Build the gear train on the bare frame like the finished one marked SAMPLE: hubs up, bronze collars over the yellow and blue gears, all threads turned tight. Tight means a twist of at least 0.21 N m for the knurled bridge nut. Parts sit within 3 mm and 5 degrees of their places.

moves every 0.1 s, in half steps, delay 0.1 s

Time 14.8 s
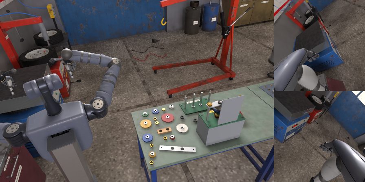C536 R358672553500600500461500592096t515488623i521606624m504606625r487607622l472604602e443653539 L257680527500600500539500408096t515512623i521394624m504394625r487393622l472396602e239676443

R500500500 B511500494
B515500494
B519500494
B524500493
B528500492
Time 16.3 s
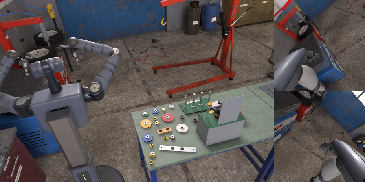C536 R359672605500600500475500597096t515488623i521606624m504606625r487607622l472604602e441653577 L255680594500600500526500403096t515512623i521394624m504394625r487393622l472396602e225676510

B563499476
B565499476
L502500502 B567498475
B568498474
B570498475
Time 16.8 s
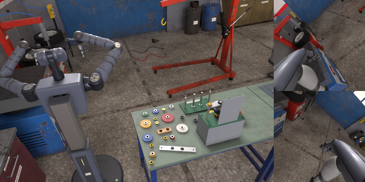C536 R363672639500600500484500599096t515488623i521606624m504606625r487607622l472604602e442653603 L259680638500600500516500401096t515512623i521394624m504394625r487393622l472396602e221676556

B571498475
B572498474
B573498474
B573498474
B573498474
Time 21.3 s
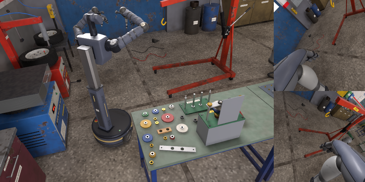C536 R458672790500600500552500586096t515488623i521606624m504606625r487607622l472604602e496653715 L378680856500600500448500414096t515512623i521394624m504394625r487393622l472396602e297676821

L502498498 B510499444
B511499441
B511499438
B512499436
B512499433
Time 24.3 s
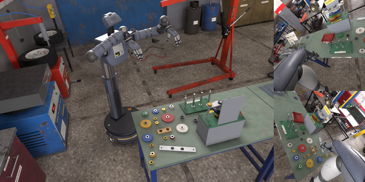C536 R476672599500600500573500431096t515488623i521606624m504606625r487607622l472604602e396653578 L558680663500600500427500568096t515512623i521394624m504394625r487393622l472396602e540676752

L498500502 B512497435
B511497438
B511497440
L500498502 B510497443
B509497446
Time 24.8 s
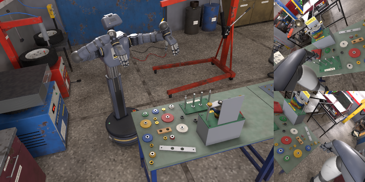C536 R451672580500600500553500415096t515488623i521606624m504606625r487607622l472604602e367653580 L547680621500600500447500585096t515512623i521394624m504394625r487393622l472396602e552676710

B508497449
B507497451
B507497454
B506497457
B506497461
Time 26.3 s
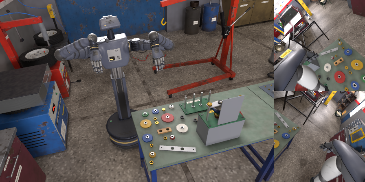C536 R410672565500600500520500402096t515488623i521606624m504606625r487607622l472604602e330653596 L514680571500600500480500598096t515512623i521394624m504394625r487393622l472396602e549676650

B500500500
B505500500
B517500501
B531500504
B543501511
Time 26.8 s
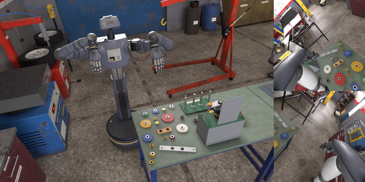C536 R409671563500600499518499402096t515488623i521606624m504606625r487607622l472604602e329653594 L513679567500600499481501598096t515512623i521394624m504394625r487393622l472396602e549676645

B552501513
B556502511
B555502510
B550502508
B541502506
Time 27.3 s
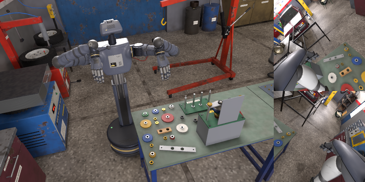C536 R418672532500600500521500402096t515488623i521606624m504606625r487607622l472604602e336653566 L522681539500600500479500598096t515512623i521394624m504394625r487393622l472396602e555676621

B528502504
B513502501
hold
hold
hold
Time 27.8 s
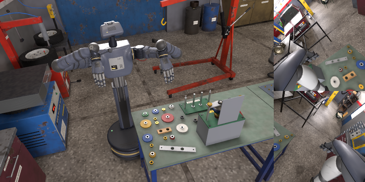C536 R422672523500600500522500402096t515488623i521606624m504606625r487607622l472604602e340653552 L525680531500600500478500598096t515512623i521394624m504394625r487393622l472396602e558676610

hold
hold
hold
hold
hold
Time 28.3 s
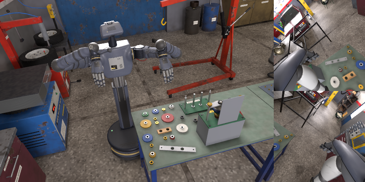C536 R421672523500600500522500402096t515488623i521606624m504606625r487607622l472604602e340653553 L525680530500600500478500598096t515512623i521394624m504394625r487393622l472396602e558676610

hold
B500500500
R500506498 L500506498
R500520498e500518500 L502520498e500518500
R500534500e500534500 L500534500e500534498
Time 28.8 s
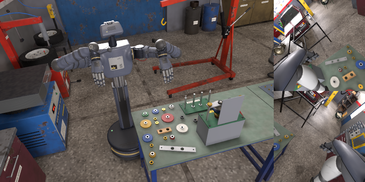C536 R421673524500600500522500402096t515488623i521606624m504606625r487607622l472604602e340653553 L525681531500600500478500598096t515512623i521394624m504394625r487393622l472396602e558677610

R500544500e500544500 L500544502e500544500
R500550500e498548498 L500552500e503546504
R500548500e498546498 L500550500e500544502
R500542500e500540500 L500540500e500540500
R500538500e500538500 L500536500e500540498
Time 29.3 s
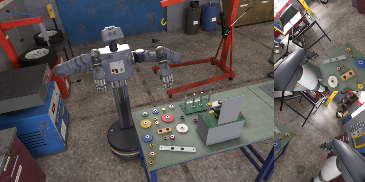C536 R421685524500600500521500402096t515488623i521606624m504606625r487607622l472604602e339664553 L525694531500600500478500598096t515512623i521394624m504394625r487393622l472396602e559688610

R500534500e500536500 L500534500e500536498
R500534500e500536500 L500536500e500536500
R500536500e500536500 L500536500e500536500
R500536500e500536500 L500536500e500536500
R500536500e500536500 L498536500e500536500
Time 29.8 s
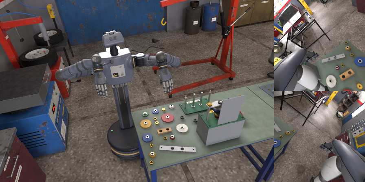C536 R421695524500600500521500402096t515488623i521606624m504606625r487607622l472604602e339674553 L525703531500600500478500598096t515512623i521394624m504394625r487393622l472396602e559698610

R500536502e500536500 L498536502e500536500
R500528502e502534502 L500528502e498532498
R500514500e502522502 L500514500e497522496
hold
hold
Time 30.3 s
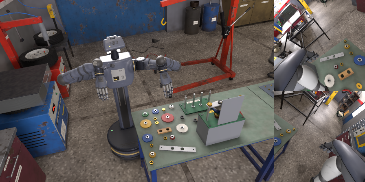C536 R421702523500600500521500402096t515488623i521606624m504606625r487607622l472604602e340683553 L525710531500600500478500598096t515512623i521394624m504394625r487393622l472396602e558707610

R498502502
hold
hold
Lm500503500
R500500500 Li498500500m500520498r500513502l500503502
Li496500500m500547483r500546492l502524507
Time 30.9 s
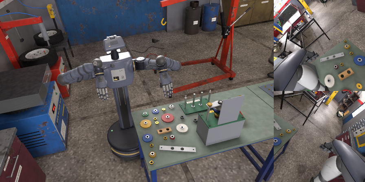C536 R421702524500600500521500402096t515488623i521606624m504606625r487607622l472604602e340683553 L525710531500600500478500598096t515512623i521394624m504396625r487393622l472396602e558706610

Li495500500m502556459r502562468l506556494
Lm502541454r503551450l507562465
Li498500500m502517466r502523453l505539452
Ll501511465
Lr500500491l500498486
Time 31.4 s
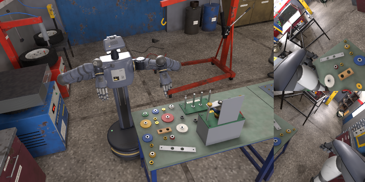C536 R421702524500600500521500402096t515488623i521606624m504606625r487607622l472604602e340683553 L525710531500600500478500598071t515512623i516396624m506456577r490460572l479462568e558706610

Lt500499500i500502500r500499497l500499495
L503504504t500490501i500510501l501500497
L504510509t500488501i500511501
L508534519500496500500t500486500i499515495
L513566526500492500500t500488494i499514488
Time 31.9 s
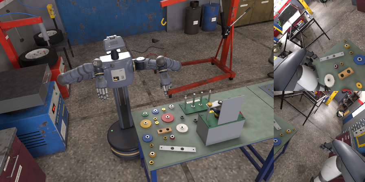C536 R421702524500600500521500402096t515488623i521606624m504606625r487607622l472604602e340683553 L525712532500600500478500598056t515502624i516405625m506457575r490460566l479461560e559707611

L516590529500482500500t500487487i501514483
L516602531500472500500t500488484i501511488
L514602532500466500500t501490488i502509494
L512598528500464500500i500503498
L511594526500462500500t500497497i500503499
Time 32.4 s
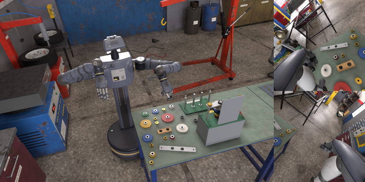C536 R421702524500600500522500402096t515488623i521606624m504606625r487607622l472604602e340683553 L529737540500600500456500590027t516483608i517426608m506457575r490460566l479461560e564716623

L511590524500462500500t500496499i500501500
L511590524502462500500t500493498i501507498m500500498r500500499l500500499e502520512
L511588524502462500500t500497500i500501500m500500499r501500500l501500500e499520504
L511590524500460500500t500493498i501508497m500500498r500500499l500500499e498522502
L510592522500460500500t500502500i499497501m500500499
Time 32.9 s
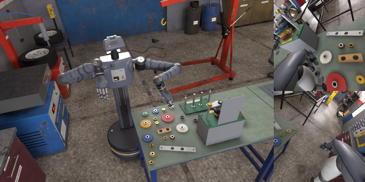C536 R421702524500600500521500402096t515488623i521606624m504606625r487607622l472604602e340683553 L532762547500600500427500569019t516477606i517430607m506457574r490460566l479461559e564722627

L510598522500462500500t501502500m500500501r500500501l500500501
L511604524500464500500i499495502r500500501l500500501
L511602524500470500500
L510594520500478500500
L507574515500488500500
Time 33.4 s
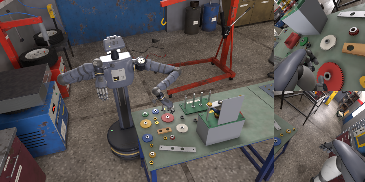C536 R421702524500600500521500402096t515488623i521606624m504606625r487607622l472604602e340683553 L535789553500600500409500542021t517478606i517428608m506457574r490460566l478461560e563732627

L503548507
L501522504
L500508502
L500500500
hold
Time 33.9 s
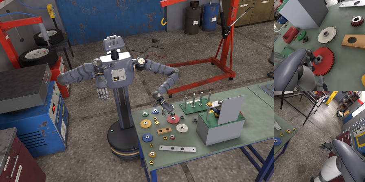C536 R421702524500600500521500402096t515488623i521606624m504606625r487607622l472604602e340683553 L536798555500600500408500539021t517478606i517428608m506457574r490460566l478461560e562736628

hold
hold
L509496496
L522494490500498500500
L541494480
L552498476
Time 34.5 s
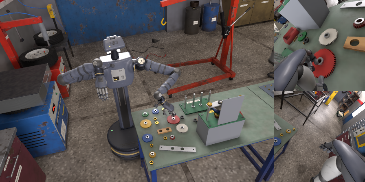C536 R421702524500600500521500402096t515488623i521606624m504606625r487607622l472604602e340683553 L539797553500600500408500539021t517478606i517428608m506457574r490460566l478461560e562735628

L545502481e502488500
L530504488
L515502493500500498500
hold
hold
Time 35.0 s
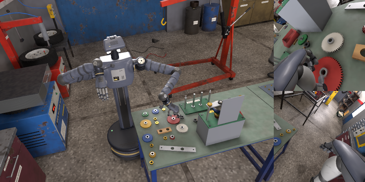C536 R421702524500600500521500402096t515488623i521606624m504606625r487607622l472604602e340683553 L548798549500600500408500538021t517478606i517428608m506457574r490460566l478461560e563733629

hold
L496508501
L494516501
L496524501
L496526501
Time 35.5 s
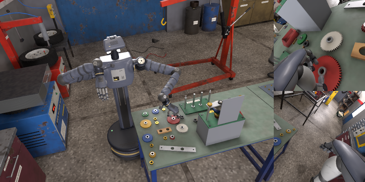C536 R421702524500600500521500402096t515488623i521606624m504606625r487607622l472604602e340683553 L547800549500600500408500538021t517478606i517428608m506457574r490460566l478461560e562734628

L498522502
L500516502
L500508500
hold
hold
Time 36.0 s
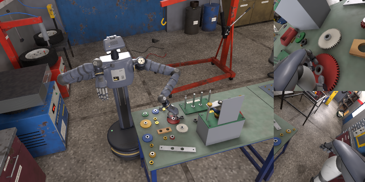C536 R421702524500600500522500402096t515488623i521606624m504606625r487607622l472604602e340683553 L547804549501600500408501538021t517478606i517428607m506457574r490460566l478461560e562736628

hold
Lt501492501i501508501
Lt500489501i501511501
Li501511501
Lt500496500i500502500
Lt500495497i501508496m500500498r500500498l501500499
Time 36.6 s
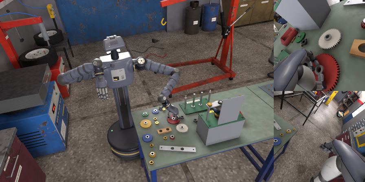C536 R421702524500600500522500402096t515488623i521606624m504606625r487607622l472604602e340683553 L547803550501600499408501538012t517473607i517434609m506457574r490460566l478461560e562736628

Lt501486492i503516490m500500497r500500497l501500497
Lt502479489i505522486m500500497
Li505521488m500500497r500500497l501500497
Lt503476489i505524487m500500497r500500497l501500497
Lm500500497
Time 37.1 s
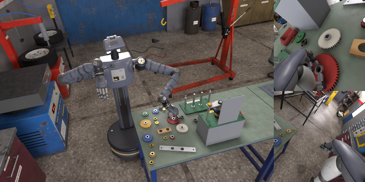C536 R421702524500600500521500402096t515488623i521606624m504606625r487607622l472604602e340683553 L547804550501600500408501538012t517472606i517434607m506457570r490460563l479461556e562736628

Lt503476488m500500497r500500497l500500498
Lm500500497r500500497l500500498
hold
Lm500500497r500499498l500499498
hold
hold
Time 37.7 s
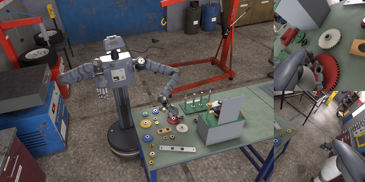C536 R421702524500600500521500402096t515488623i521606624m504606625r487607622l472604602e340683553 L547803549501600500408501538012t517472606i517435608m506457566r490460558l479461553e562736628

Lm500499498r499499499l500499499
hold
hold
Lr500499499l500499499
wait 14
L498500500
L500488500
L506466499
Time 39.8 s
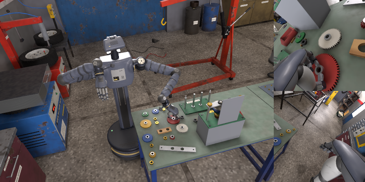C536 R421702524500600500521500402096t515488623i521606624m504606625r487607622l472604602e340683553 L547803550500600500408500539012t517472607i517435608m506456563r490458556l478458551e562736628

L518440497t503478488i505521487m500499500r500499499
L536420497t502476486i505523484
L555406498t502476486
L571408498
L580420501
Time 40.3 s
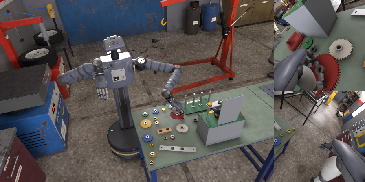C536 R421702524500600500521500402096t515488623i521606624m504606625r487607622l472604602e340683553 L557786549500600500408500538012t519472607i518435609m506455563r490457556l478458551e564730632

L587432506
L590434513500500500500
L590438523
L590444533
L588450542
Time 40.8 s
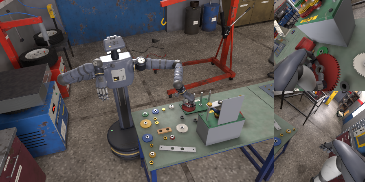C536 R421702523500600500521500402096t515488623i521606624m504606625r487607622l472604602e340683553 L581770552500600501408500539012t519472607i518435609m506455563r490457556l478458551e566721642

L585454551
L580460564
L575464573
L569472580500500500500
L562478586
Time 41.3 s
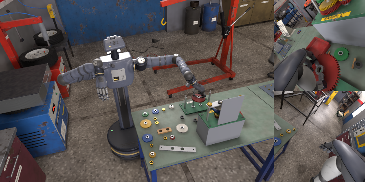C536 R421702523500600500522500402096t515488623i521606624m504606625r487607622l472604602e340683553 L603760569500600501408500539012t519472607i518435609m506455563r490457556l478458551e566714657

L551486586e486474566
L540494578e483482560
L523504555
L510510531
L502506512
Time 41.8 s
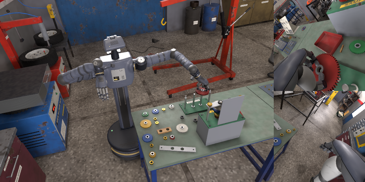C536 R421702524500600500522500402096t515488623i521606624m504606625r487607622l472604602e340683553 L614760588500600501408499539012t519472607i518435609m506455563r490457556l478458551e562708672

hold
L498494500500500500500
hold
hold
L496494501502500498500
